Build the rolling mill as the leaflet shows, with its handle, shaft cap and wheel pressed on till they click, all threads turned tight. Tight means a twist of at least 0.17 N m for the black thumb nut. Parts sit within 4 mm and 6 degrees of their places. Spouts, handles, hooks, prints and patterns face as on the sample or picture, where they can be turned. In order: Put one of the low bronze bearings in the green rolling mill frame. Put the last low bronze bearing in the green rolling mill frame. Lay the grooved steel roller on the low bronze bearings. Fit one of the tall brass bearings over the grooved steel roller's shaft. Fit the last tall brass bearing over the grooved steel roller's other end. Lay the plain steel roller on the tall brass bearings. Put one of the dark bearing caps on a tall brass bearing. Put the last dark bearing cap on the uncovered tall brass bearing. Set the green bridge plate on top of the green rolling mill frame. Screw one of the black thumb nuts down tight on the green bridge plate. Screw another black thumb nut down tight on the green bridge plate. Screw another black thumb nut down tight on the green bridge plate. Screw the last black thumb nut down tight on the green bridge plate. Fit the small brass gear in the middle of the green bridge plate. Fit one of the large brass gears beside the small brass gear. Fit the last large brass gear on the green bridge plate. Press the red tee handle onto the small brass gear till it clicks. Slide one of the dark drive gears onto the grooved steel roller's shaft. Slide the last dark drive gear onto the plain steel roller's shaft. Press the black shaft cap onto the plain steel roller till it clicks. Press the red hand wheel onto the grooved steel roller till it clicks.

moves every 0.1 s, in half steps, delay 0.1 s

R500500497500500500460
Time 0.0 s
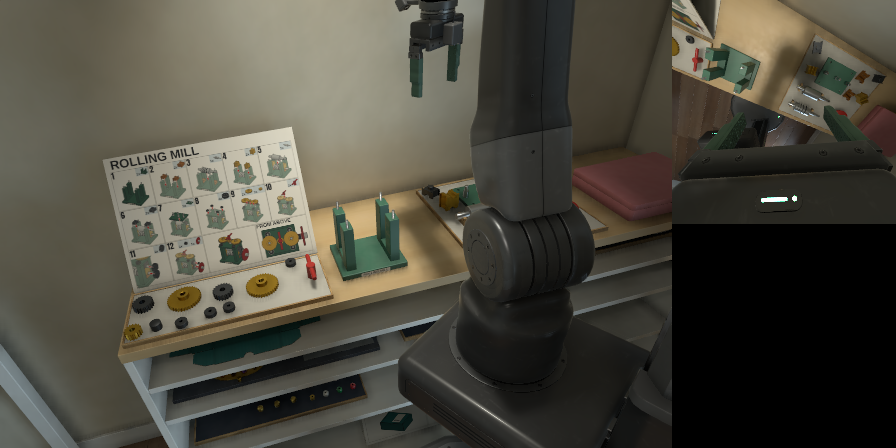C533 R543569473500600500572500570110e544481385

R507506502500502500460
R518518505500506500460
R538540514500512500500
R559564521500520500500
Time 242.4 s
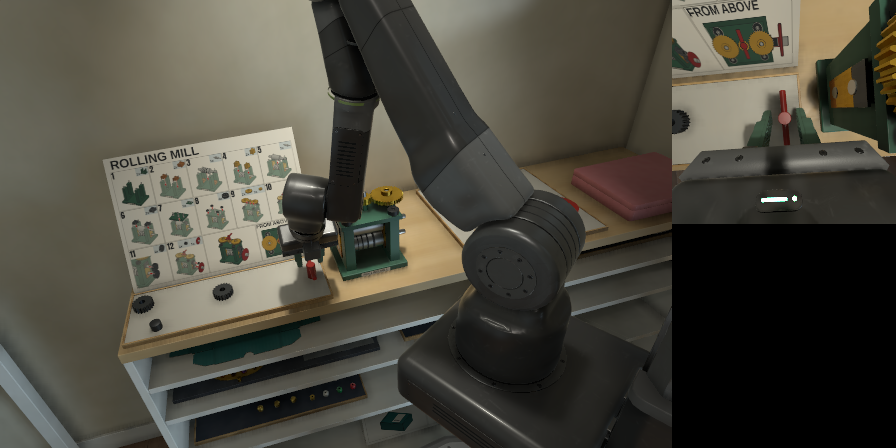C533 R471645436490591541597500524033e497503405

R501520499
R501510499
hold
hold
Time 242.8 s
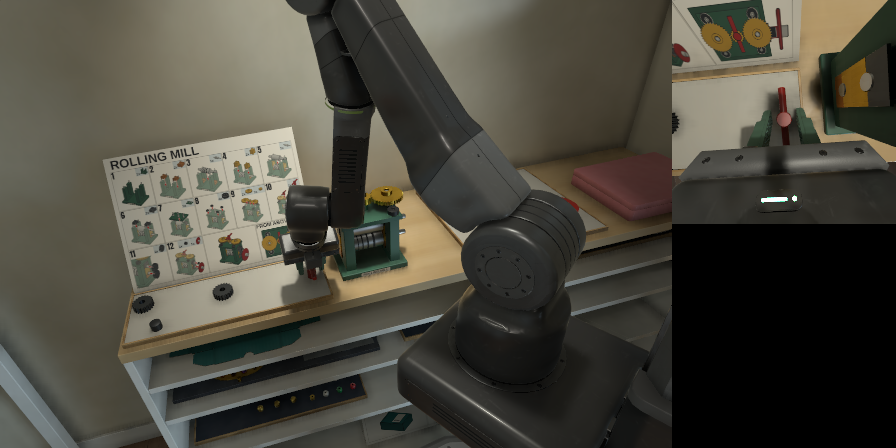C533 R471649436490591541597500524033e494507410

hold
R501500499500500500467
hold
hold
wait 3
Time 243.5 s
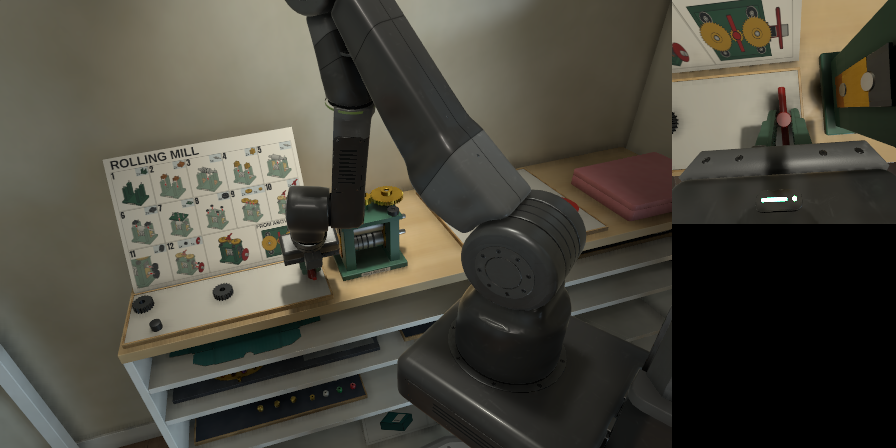C533 R471650436490591541597500524018e494507410

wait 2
R501488499
R501474499
R501454499
R503438500
R507422502
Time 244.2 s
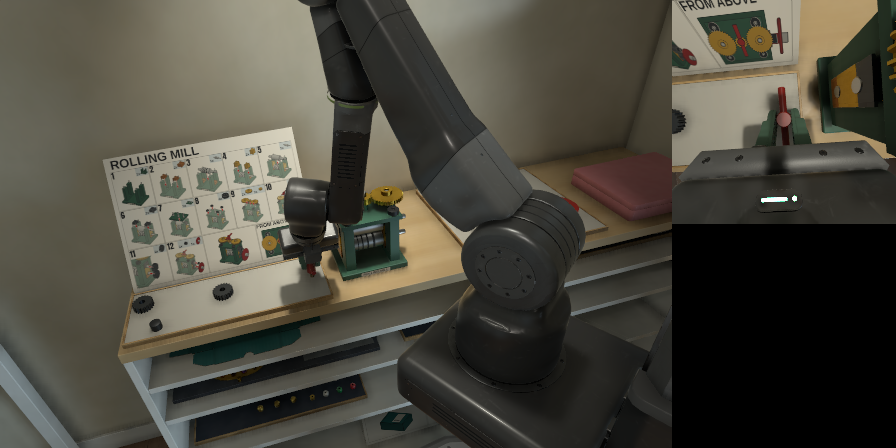C533 R471644436490591541597500524018e497503406

R510414504
R514410506
R517412506501500499500
R521412508
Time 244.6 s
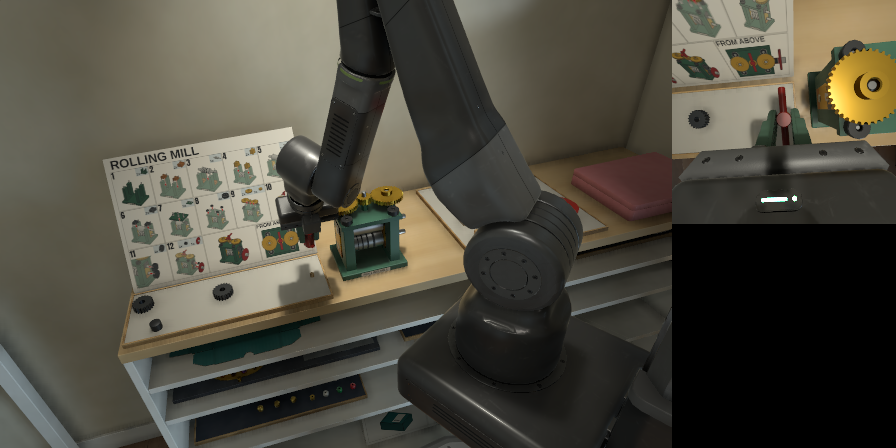C533 R473627437490591541597501524018e508491390

R528408512
R538410517
R559434527
R580464537
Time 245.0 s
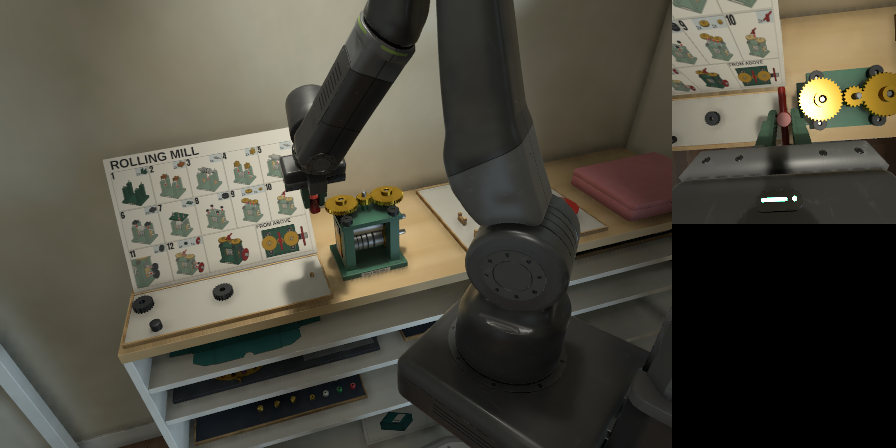C533 R478608439490591541597500524018e525483377

R594490546
R592502545
R571506534
R545504521
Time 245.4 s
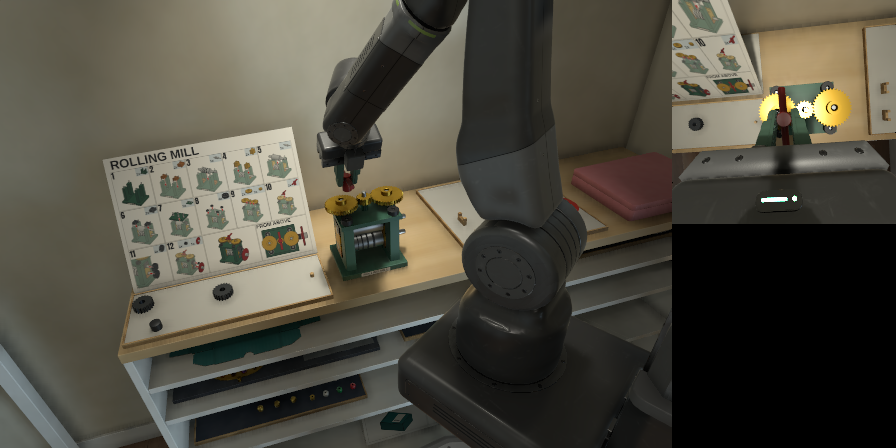C533 R496604448490591541597500524018e535480375

R521502510
hold
hold
hold
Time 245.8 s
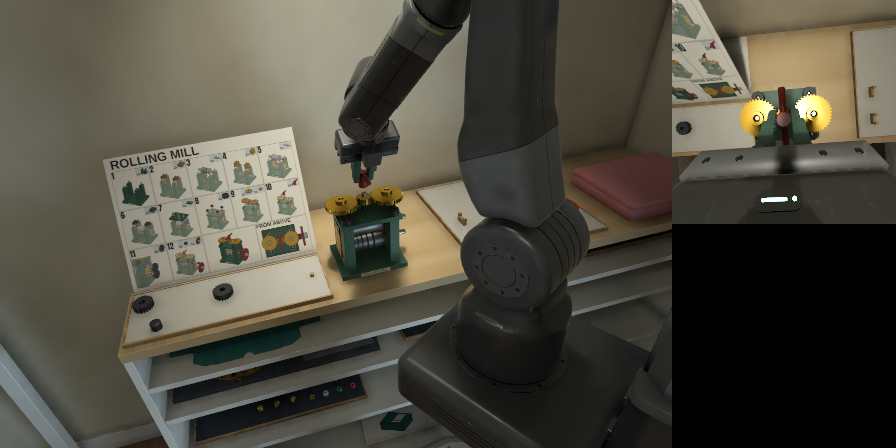C533 R502605451490591541597500524018e536480376

R501504499
R501508499
R500514500
R500518500
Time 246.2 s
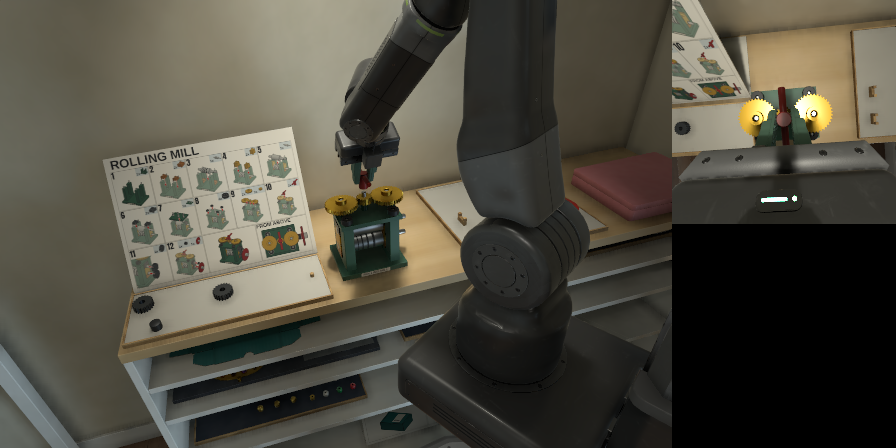C533 R502605451490591541597500524018e535481377

R500520500
R500518500499500501500
R501514499
R501508499
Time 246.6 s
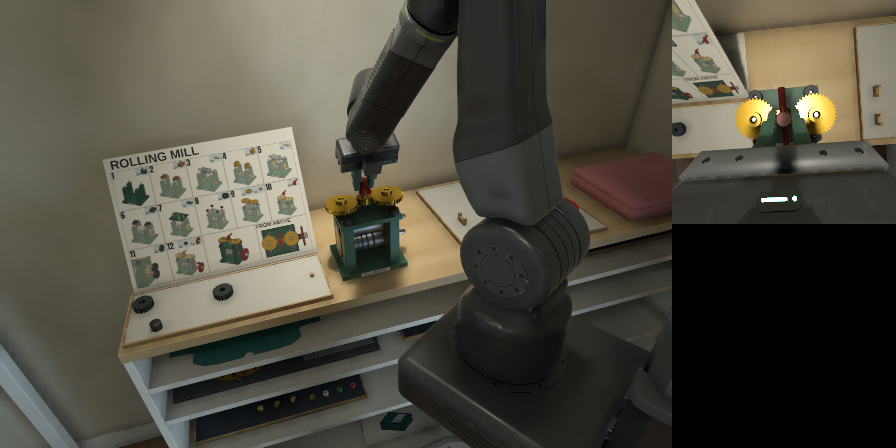C533 R502609451490591541597500524018e532482381

hold
hold
R501504499499500499511
hold
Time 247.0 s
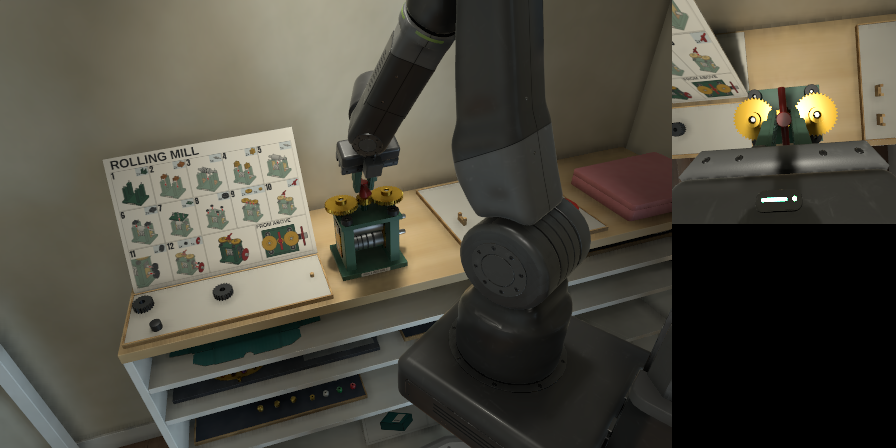C533 R502610451490591541597500524018e532482382

hold
R501502499500500500500
hold
hold
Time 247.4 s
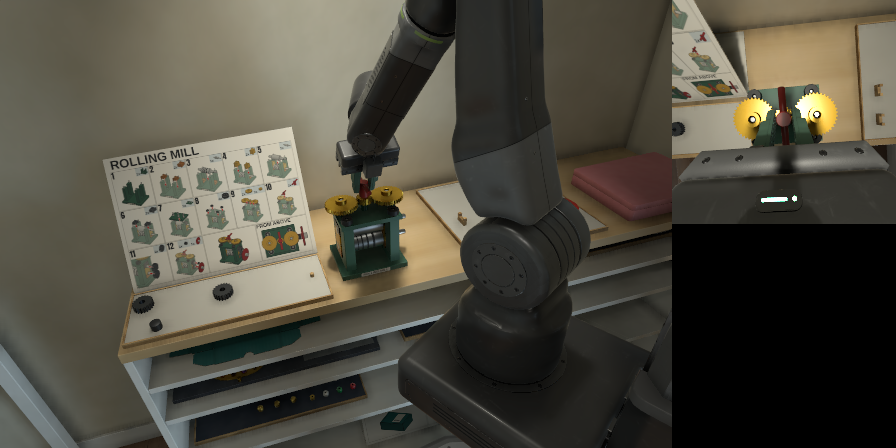C533 R502611451490591540597500524030e532482382

hold
R501494501492500497500
R503490500480500494500
R500482497465500492500
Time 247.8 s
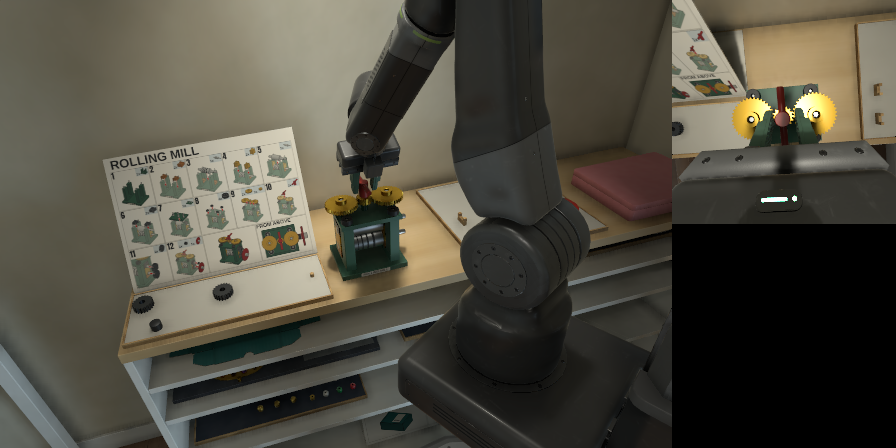C533 R503610451491592538597499524029e532482382

R499474493451500489500
R496474493451500489500
R497478494462500492470
R502486496479500495500
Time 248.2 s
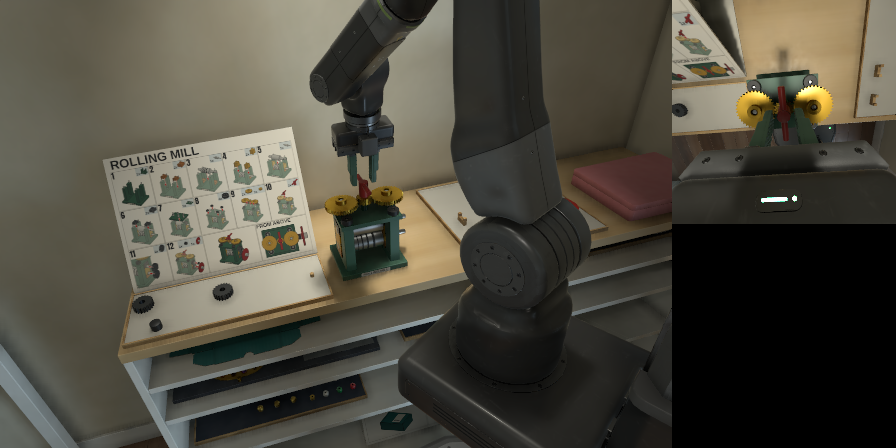C533 R503606450497599513597500524029e531483385

hold
hold
R500500500500500500500
hold
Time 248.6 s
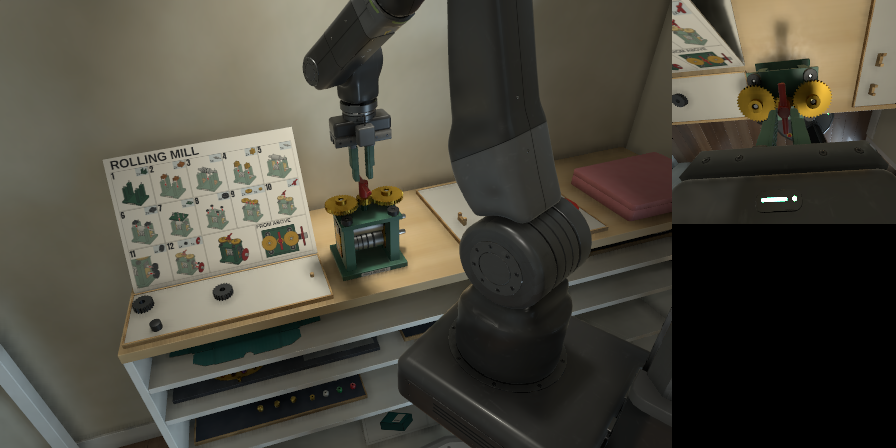C533 R503604450500600500597500524017e530483387

hold
R501502499
R501504499
R501510499
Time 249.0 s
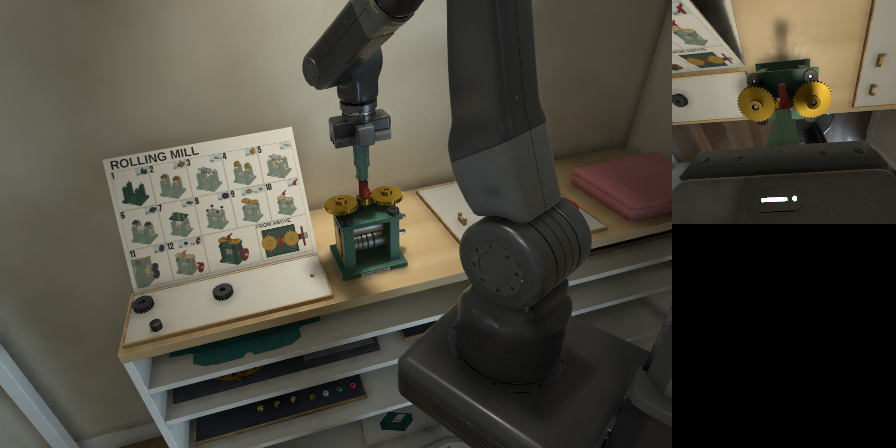C533 R503604450500600500597500524000e530484387

R501516499
R501520499
R501524499
R500528497
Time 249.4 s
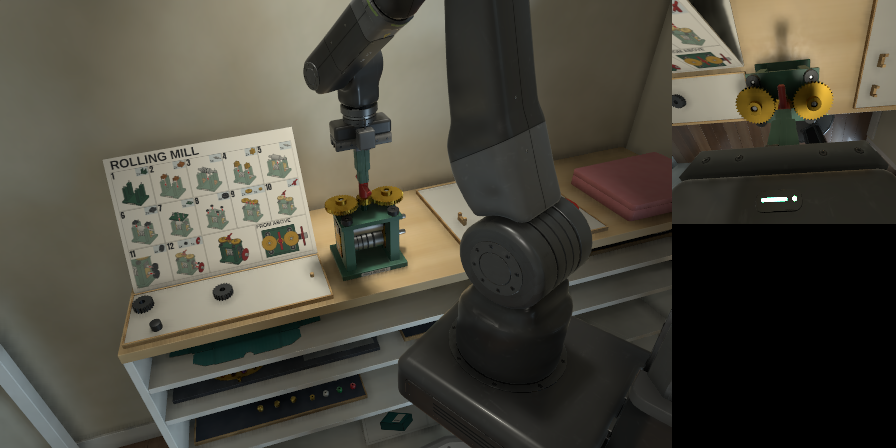C533 R503606450500600500597500524000e529484388

R500530497
R500532497
hold
hold
R496516496500500500500
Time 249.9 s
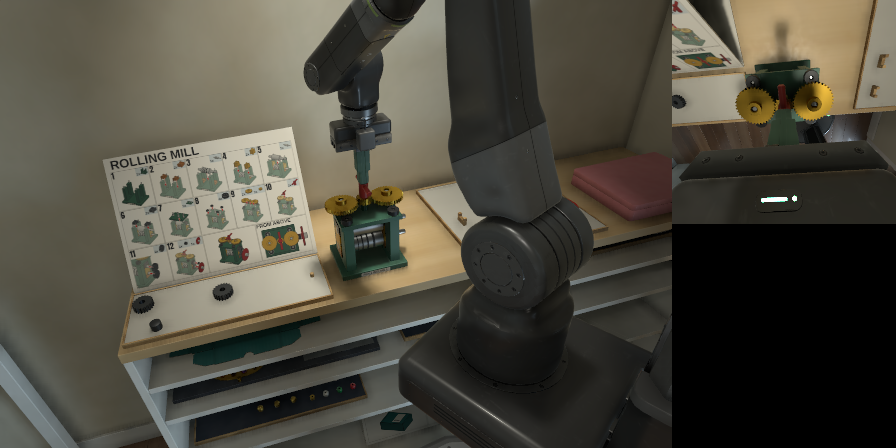C533 R503606450500600500597500524000e529484389

R485500493503502500500
R458478485508504503500
R430462478514506503500
R412480474517506503500
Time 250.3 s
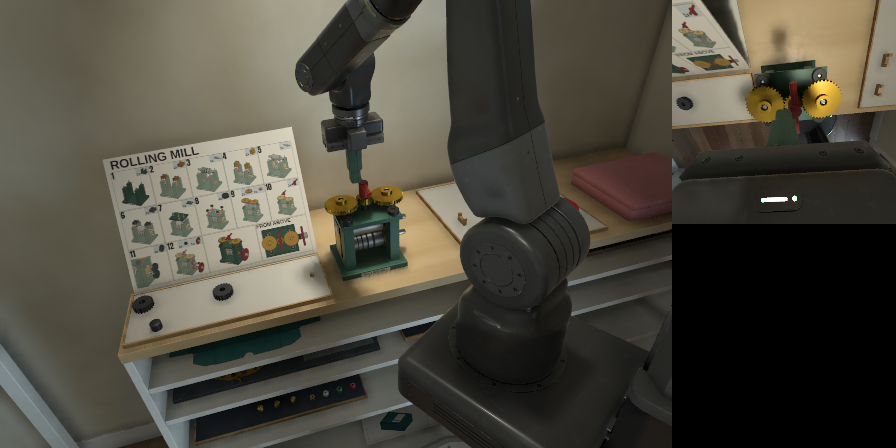C533 R497603448499600504597500522000e529484386

R399516469518508505540
R396546469518508505540
R398560468518508505540
R399566469518508505540
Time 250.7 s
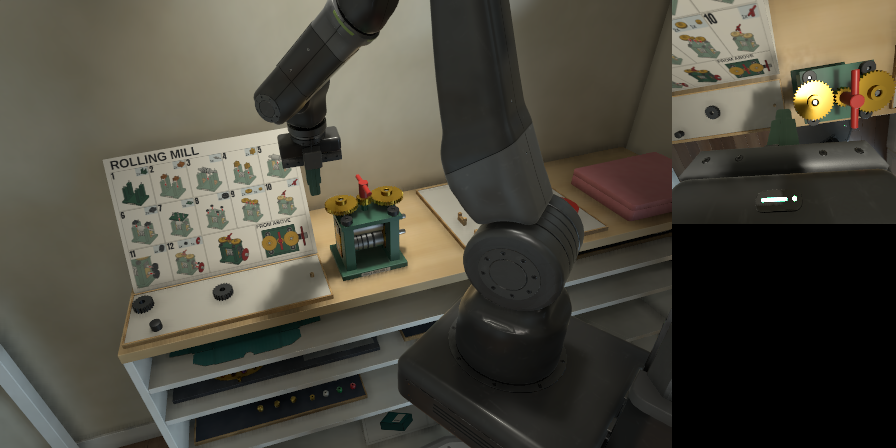C533 R475608442498598518599499517000e521484382

R399566469520506503540
R399568469520506503534
R399568469520508503500
R400566468518508505500
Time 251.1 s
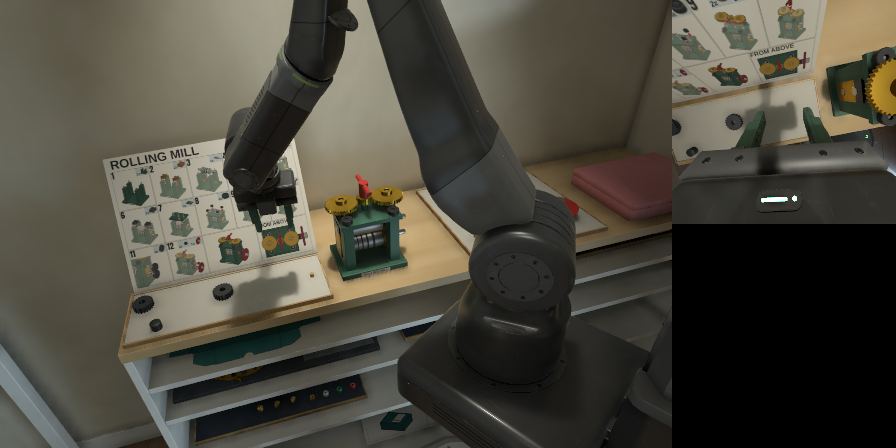C533 R456620436497595530599499512052e501492383

R402566469518506505500
R406564471520506503500
R412560474518506502500
R434544480513506502500
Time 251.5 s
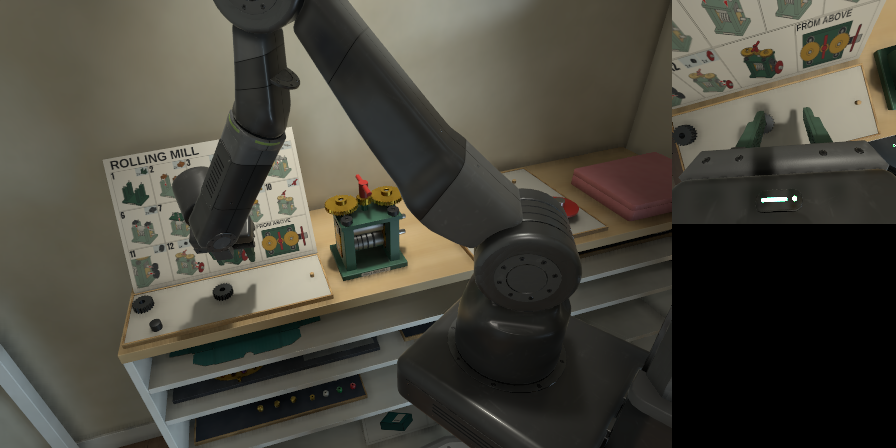C533 R432636429498589545600499506052e480506381

R458526488508504503500
R482510495
hold
hold
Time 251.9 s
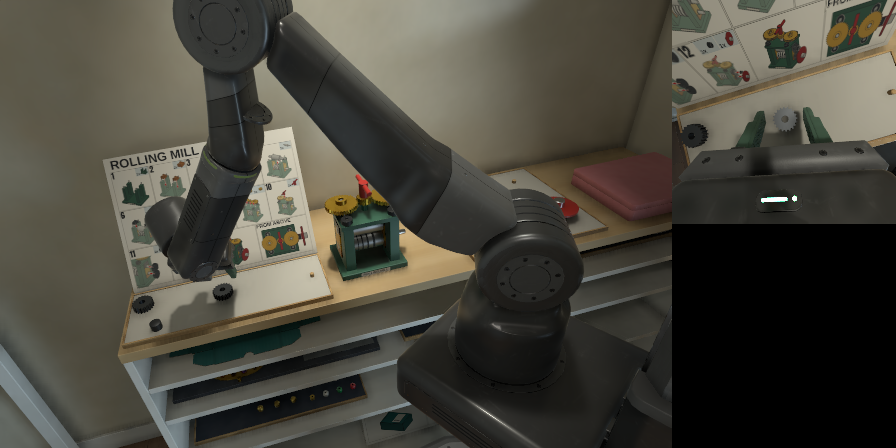C533 R424642426498587550600500503052e471514378

R503500500
hold
R503510500
R503522500
R503536500
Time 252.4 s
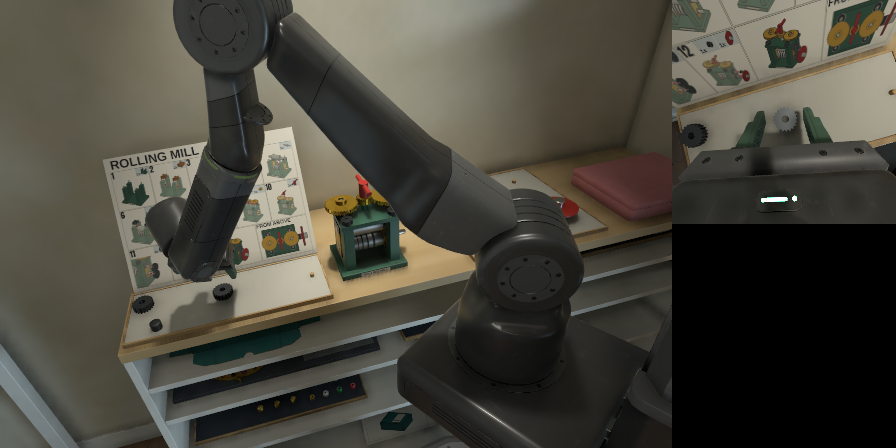C533 R424643426498587550600500503052e470515378

R501542501
R503534500
R501518499
hold
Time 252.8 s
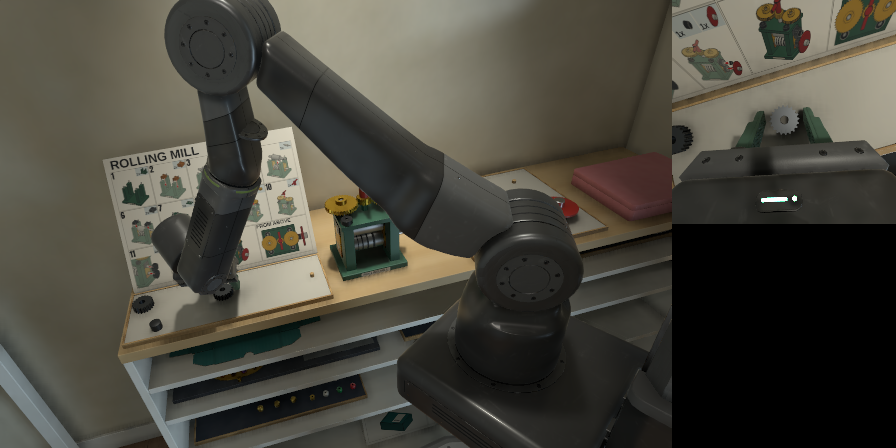C533 R424651426498587550600500503052e466521380

R503500500
R503498500500500500460
R503498500500500500460
R501500501500500500460
hold
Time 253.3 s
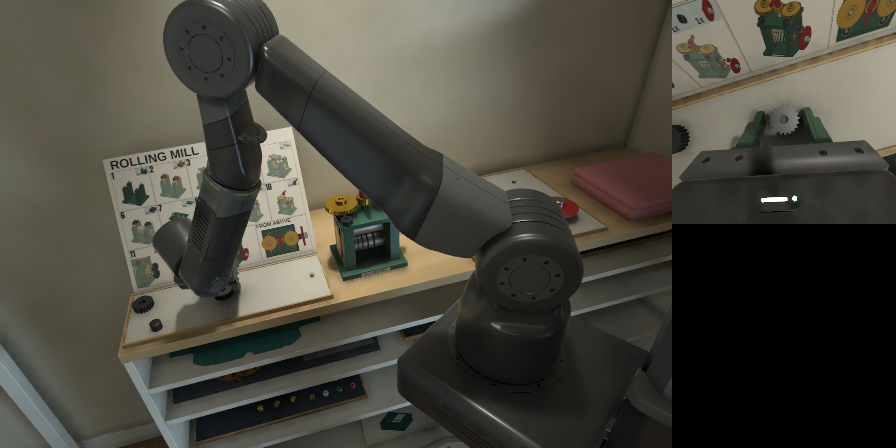C533 R424652426498587550600500503052e465521380

hold
R503498500500500500461
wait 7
R503496500
hold
hold
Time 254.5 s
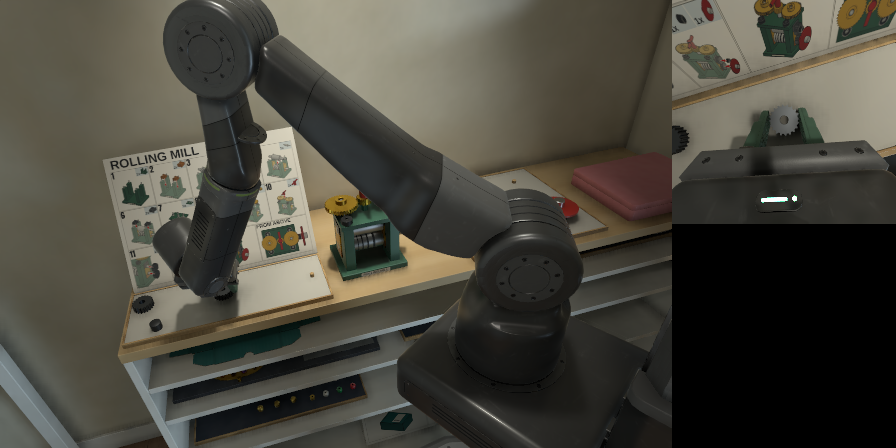C533 R424652427499587550600500503039e465521380

R503498500
hold
R503496500
R503486500
R508474500
R524456505493506501500
R545440510484514501500
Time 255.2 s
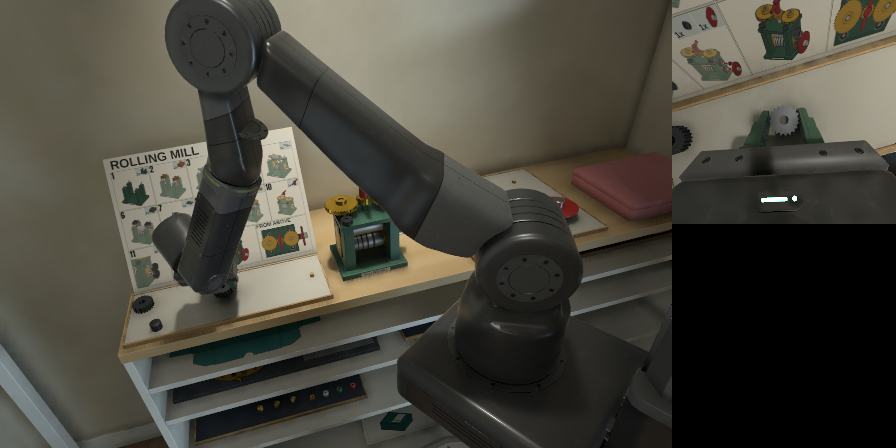C533 R425649427498587550600500503039e467519380

R572430515476522501500
R593430519469526502500
R601430522465530503500
R604430522463532505500
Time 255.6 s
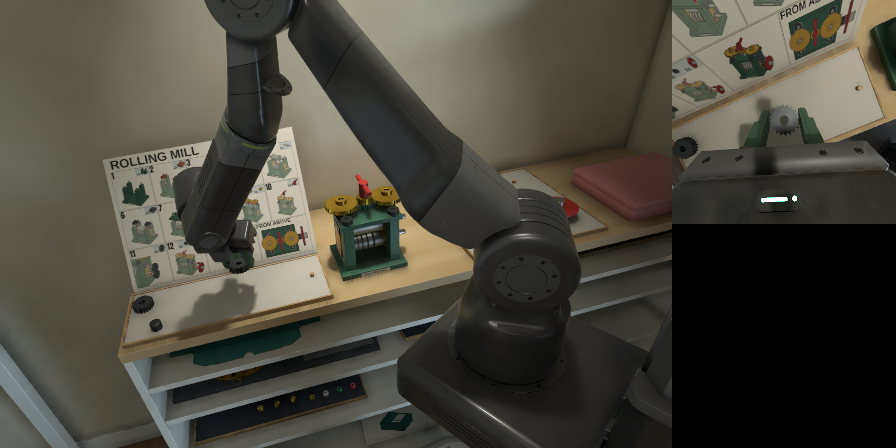C533 R438636430503594535599501489039e481506382

R603430521463532508500
R601428522464532509500
R601428522466532510500
R600428524466532513500
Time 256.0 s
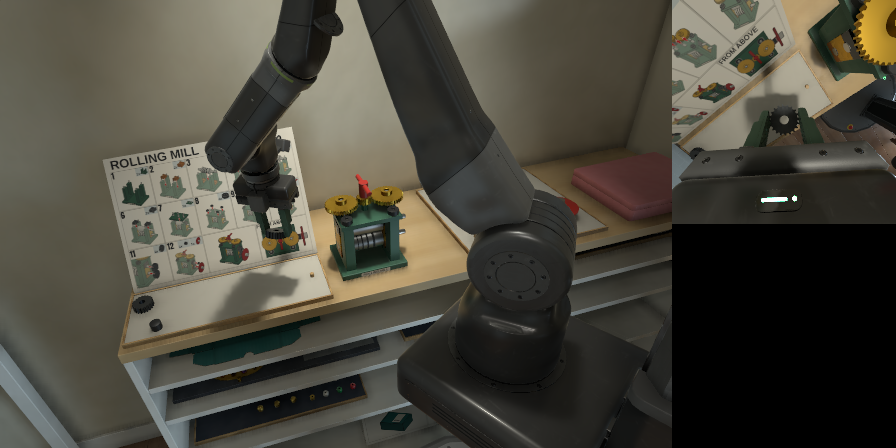C533 R460621435502600508594500466039e502493388

R601432525467532518500
R603434527468532519500
R605438527467532520500
R604444528468534522500
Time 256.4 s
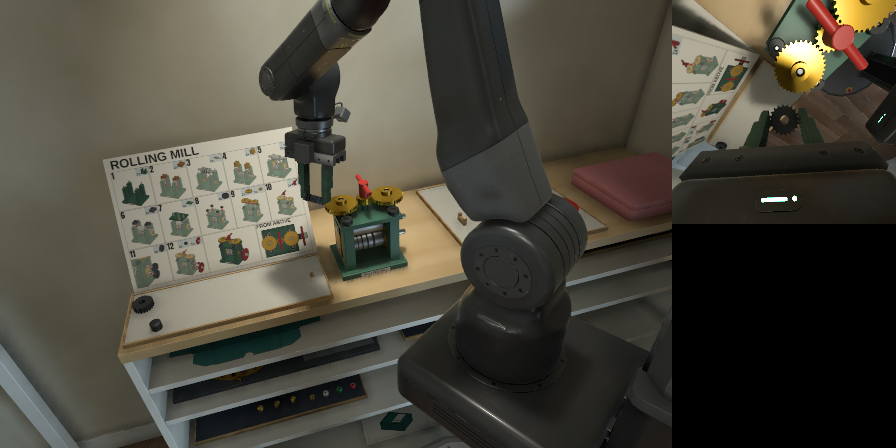C533 R478608439491599487585501447039e522486390

R607458531471534525500
R610472531471534528500
R609488534472534529500
R608504535475534529500
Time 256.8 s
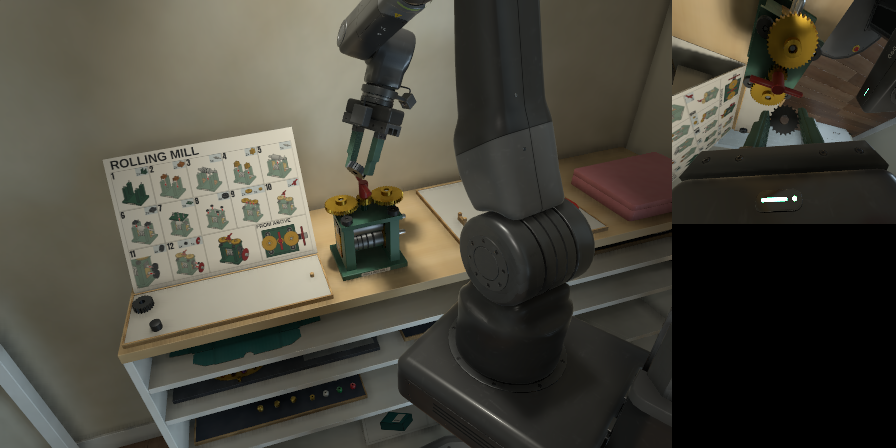C533 R504597446464588469567501426039e536485395

R600524532479532531500
R587544528481530529500
R562570521485524525500
R538596514490520521500
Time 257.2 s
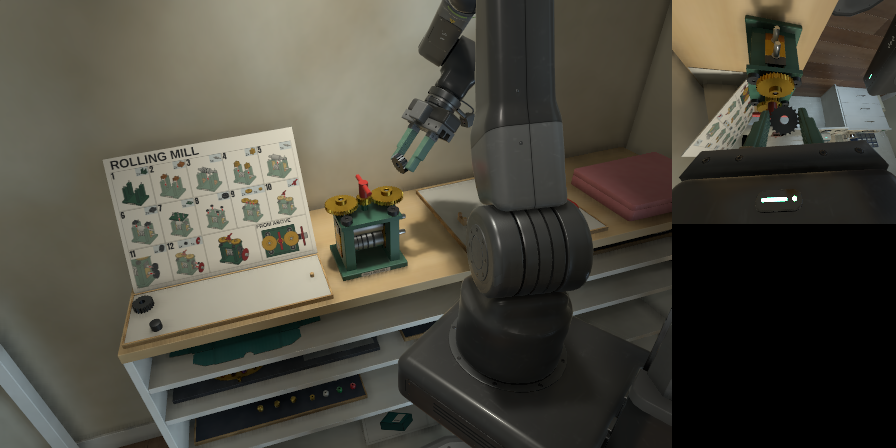C533 R525602454438571467547500412039e549491411

R518612508492518518500
R513616505492518518500
R511614503494518517500
R511606503495516515500
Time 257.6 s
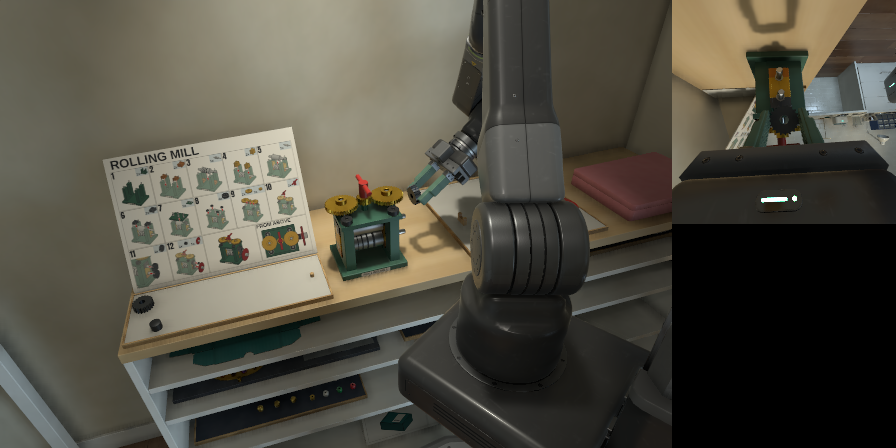C533 R531625457424558472534500406039e559507434

R508580503497512511500
R504550502498508507500
R501522499
R501506499501500501500
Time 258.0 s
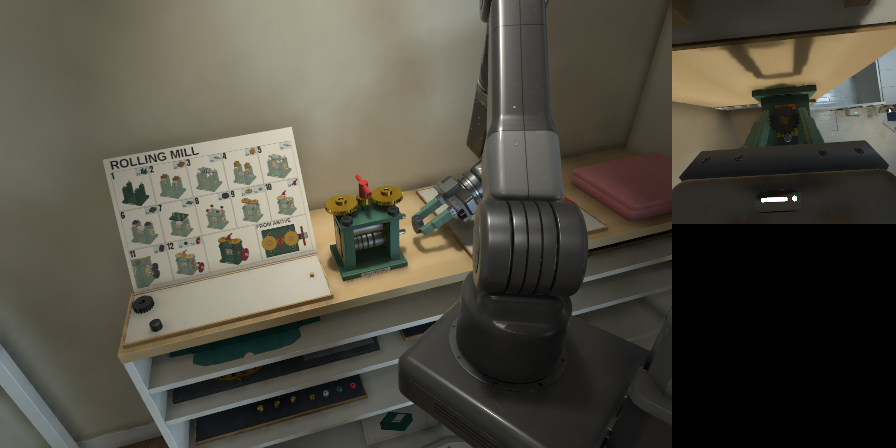C533 R532643458416550478525499403039e567523447

hold
hold
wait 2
R497498497
R496498496
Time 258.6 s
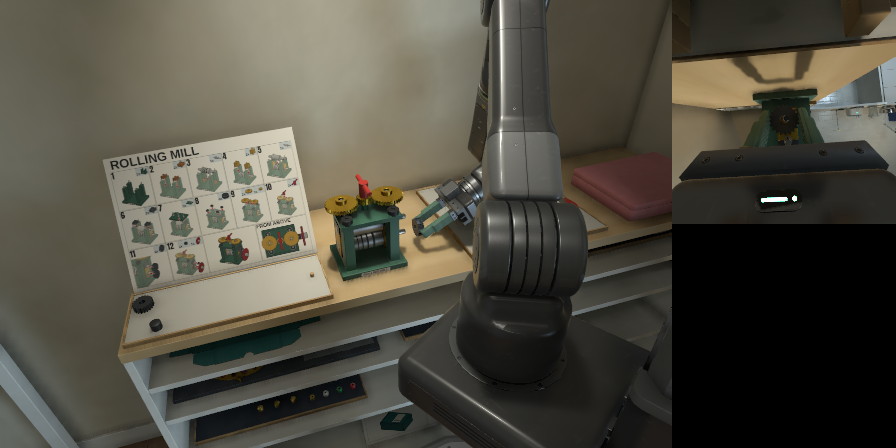C533 R533644458416550478525500403039e567524448

hold
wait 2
R499498499
R494498497
R486500494
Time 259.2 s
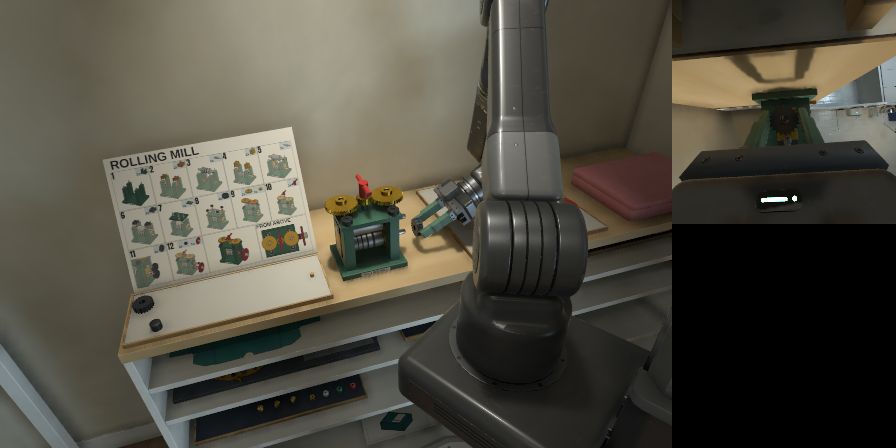C533 R532644458416550478525500403039e567524448

R478500491
R469498488
R464498488
R465498489
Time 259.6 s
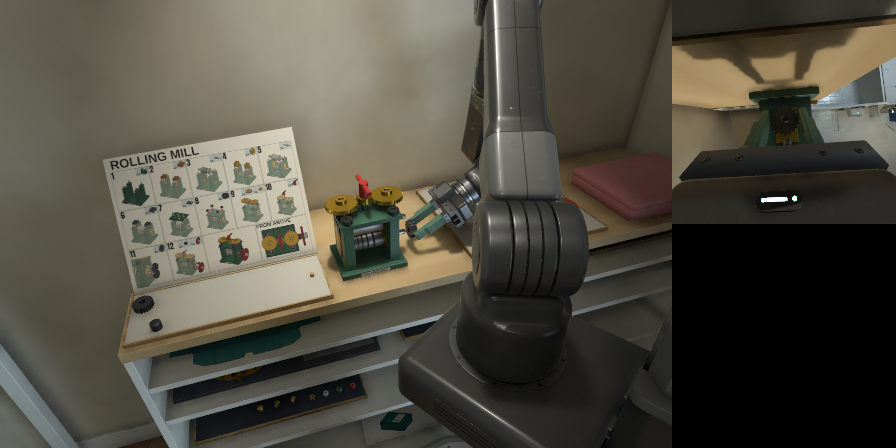C533 R528644456416550478525500403039e564524448

R466498491
R476496492
R486496494
hold
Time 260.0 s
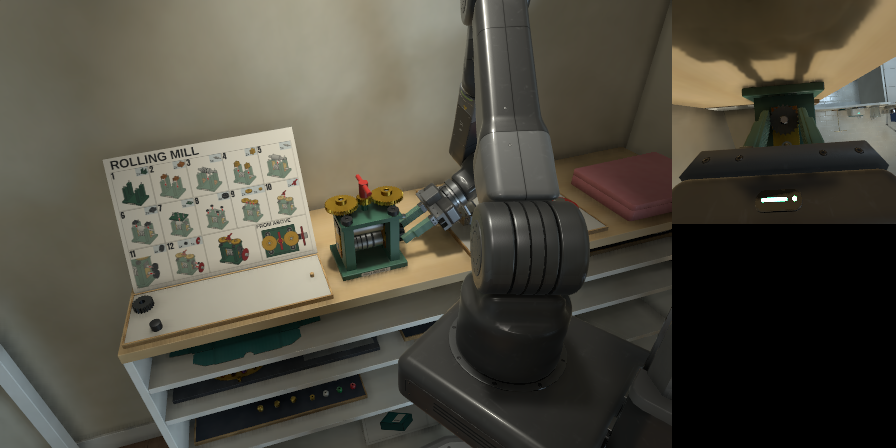C533 R521644454416550478525500403039e559523448

R497498497500500500500
hold
hold
R501496499500500500511
hold
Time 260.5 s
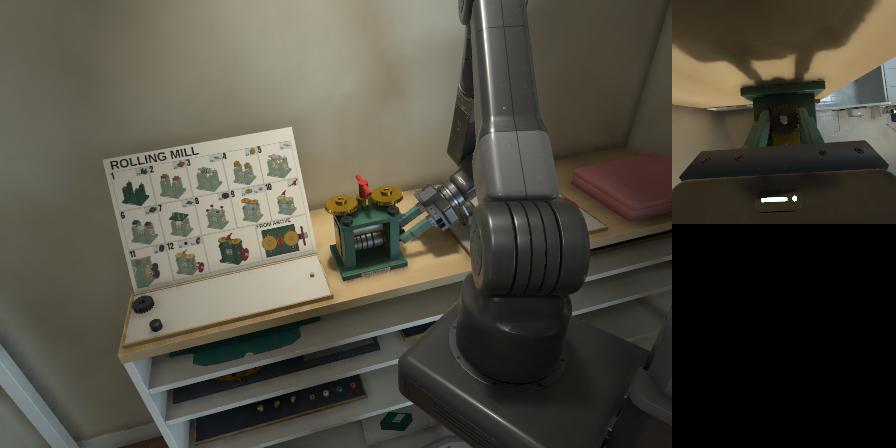C533 R520644454416550478525500403039e559523448

hold
R500498497
R501498499
R510496502
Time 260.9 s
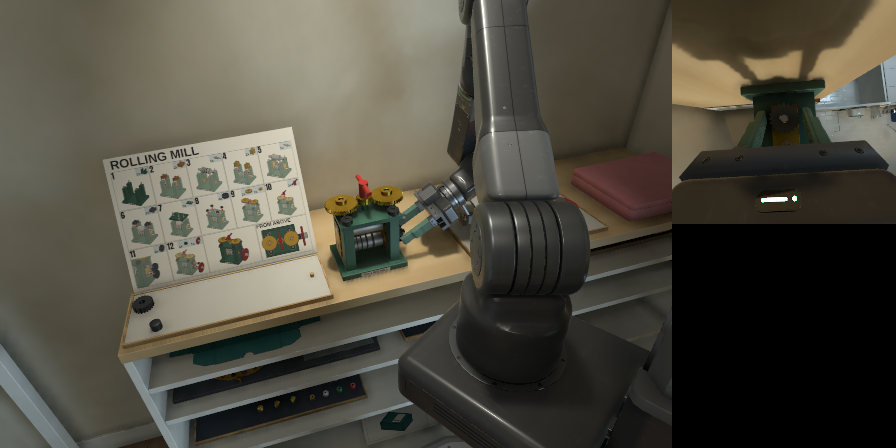C533 R520644454416550478525500403050e559523448

R523490503
R537480507
R545464510500500497500
R532436505502498493500
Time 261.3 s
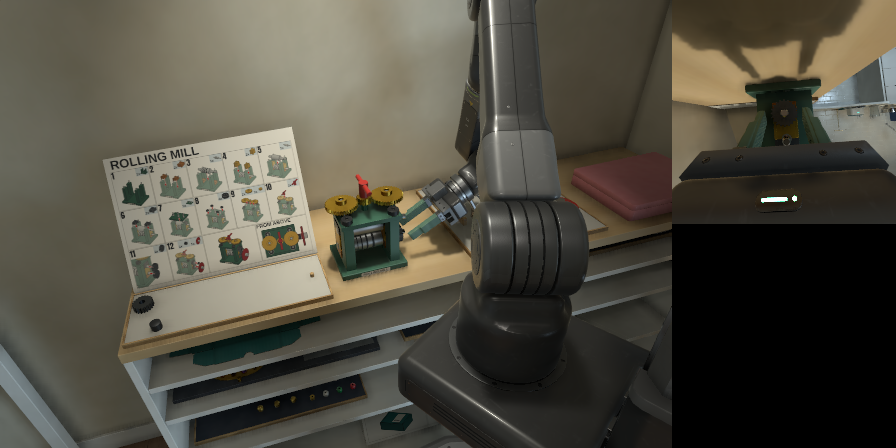C533 R526641456416550478525500403050e562521447

R511412497503494489500
R492392494505492485500
R479382492506492483500
R462386486506492480500
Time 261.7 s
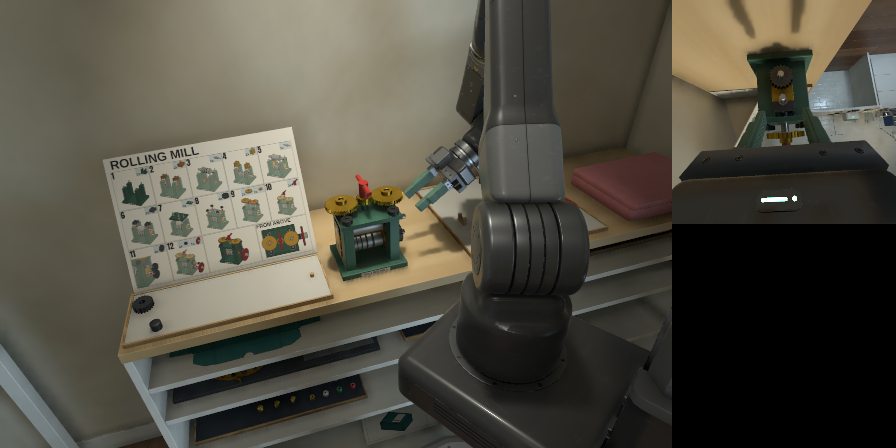C533 R529625456421557477528500404050e559506433

R447402482508492479500
R424428478508490476500
R405452472509488475500
R390474469512486472500
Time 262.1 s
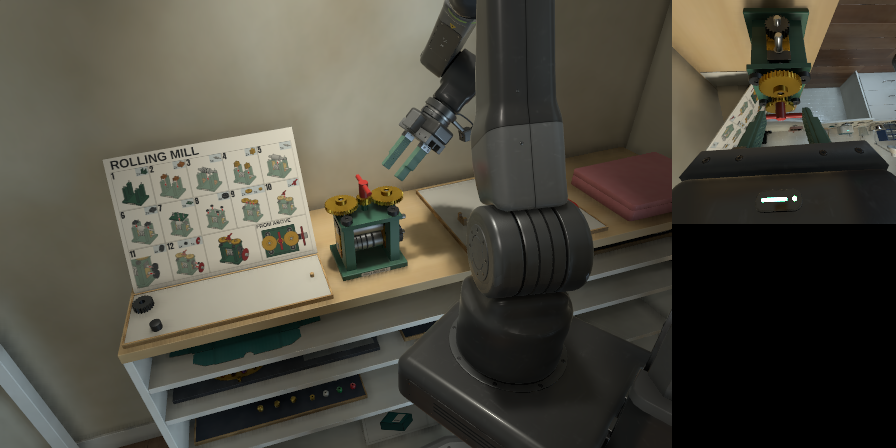C533 R515603452435572476535500406050e547489409

R385490469513486471500
R383512467513488471500
R386530467513488471500
R388540469515488472500
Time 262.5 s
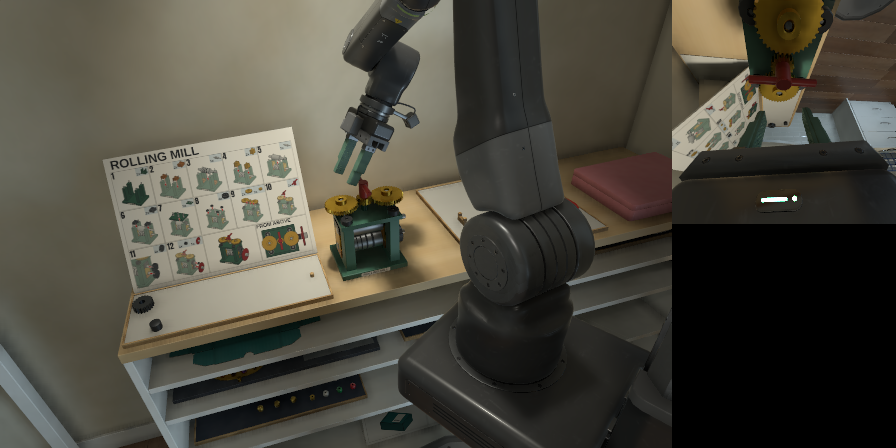C533 R490603445456587478544500410050e535485395

R388544472516486474500
R389544470516486474500
R389544470516488474500
R389544470518488475500
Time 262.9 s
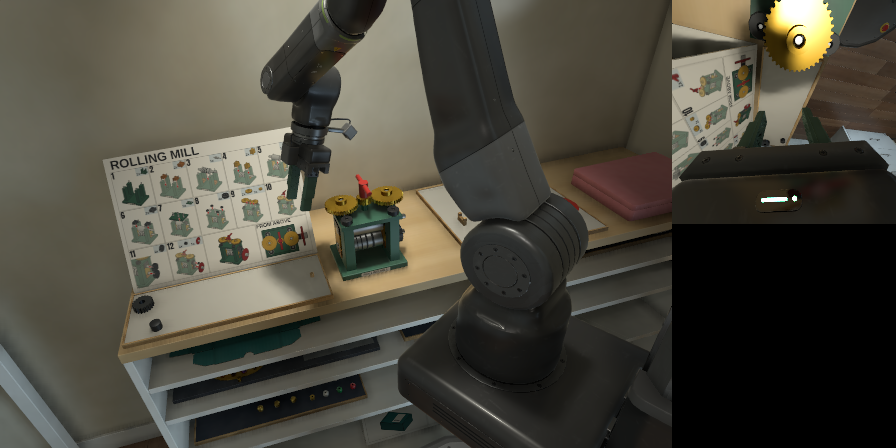C533 R466612439477596485553499415050e518488394

R388542472518488475500
R388542472518488475500
R389542473520488475500
R389540473522488477500
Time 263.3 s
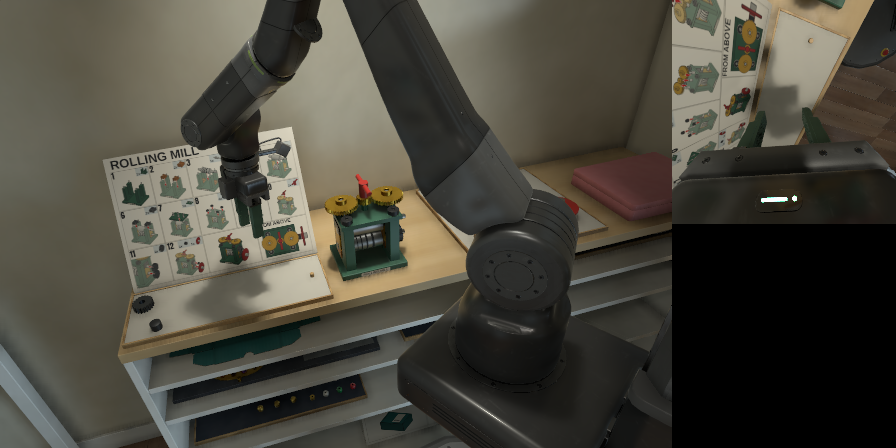C533 R441622433497600497561499421050e496497391

R390540472520486478500
R390540475520486478500
R389540476522488477500
R389538476523488478500
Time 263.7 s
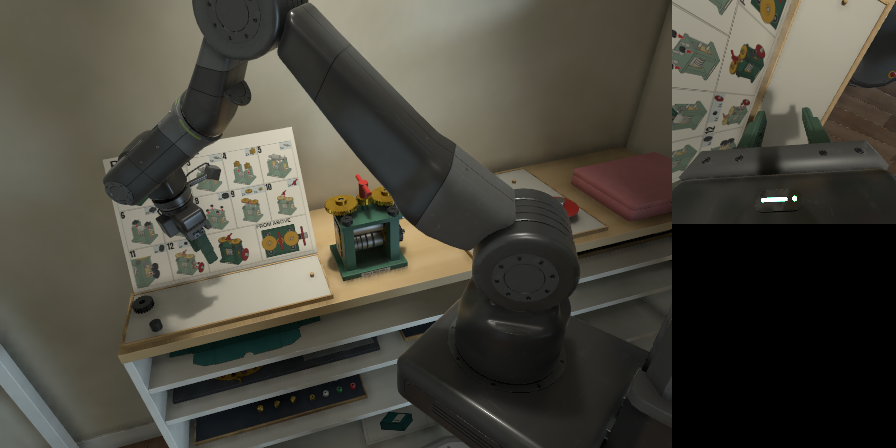C533 R417630428515598513568499427050e474513385

R389538476522486479500
R392536476522486479500
R402534478522488482500
R425524483517492489500
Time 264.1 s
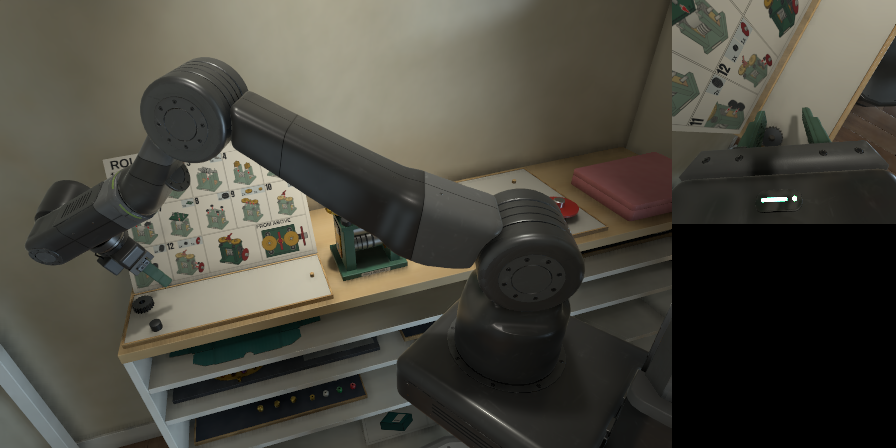C533 R392639422529591531575499434050e454538378

R454514492510494493500
R479504498
hold
R503496500501500501500
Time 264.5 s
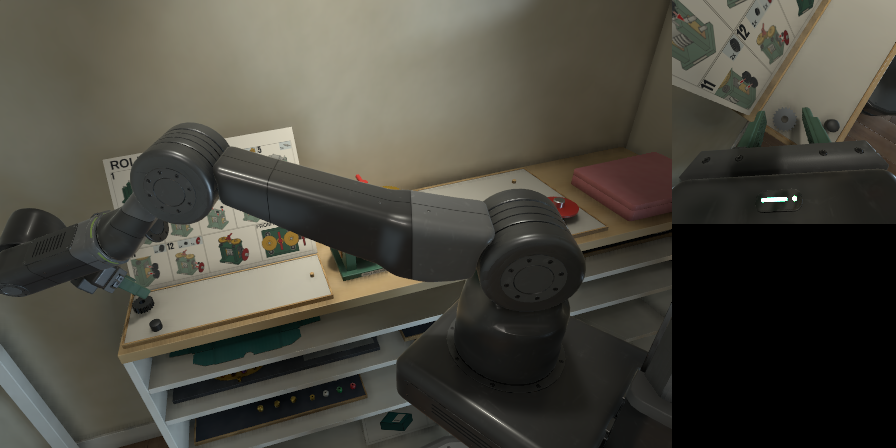C533 R383642420532587538577499436050e446556374

R503498500
hold
R503510500
R503522500
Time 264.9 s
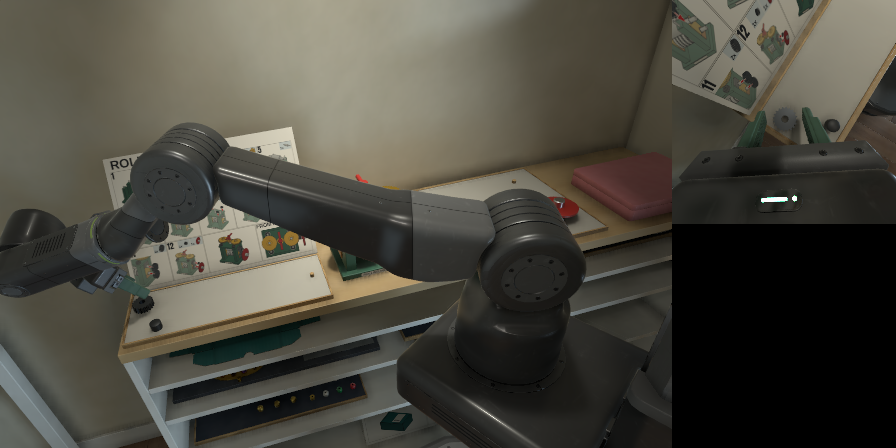C533 R383642420532587538577500436050e446556373

R503536500
R503540500
R504532502
R503518500
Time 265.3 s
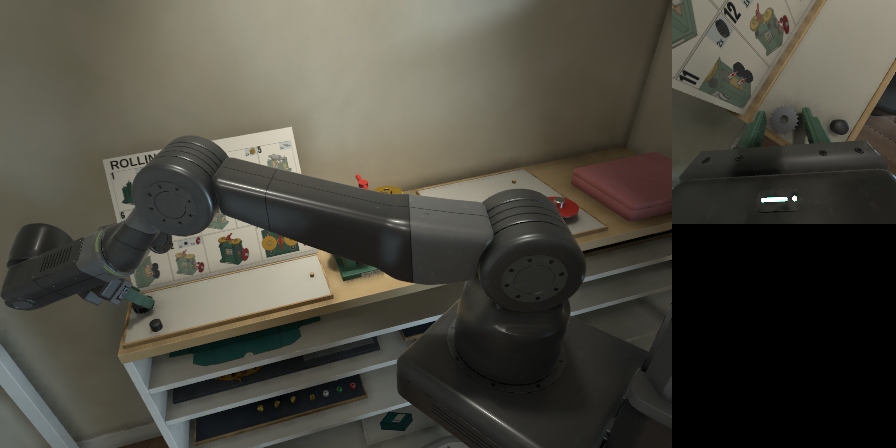C533 R383650420532587538577500436050e445561374

hold
hold
R503498500500500500460
R503498500500500500460
R503500500500500500460
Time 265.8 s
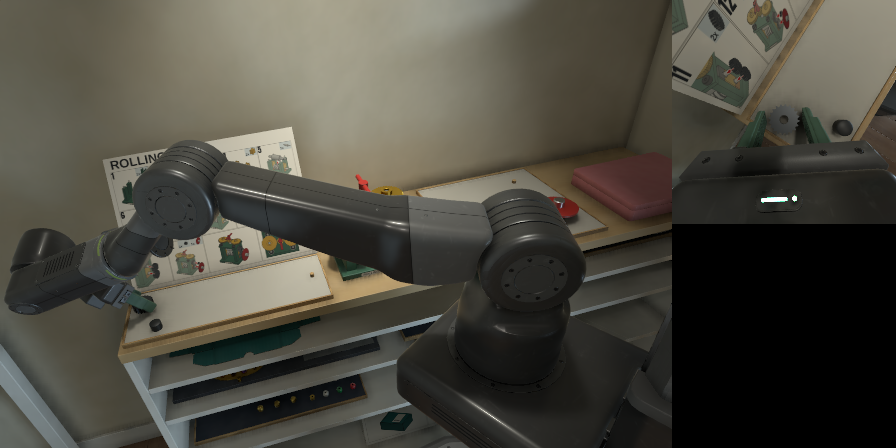C533 R383652420532587538577500436050e445562374

R503498500500500500460
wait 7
R504500502
R506500503
hold
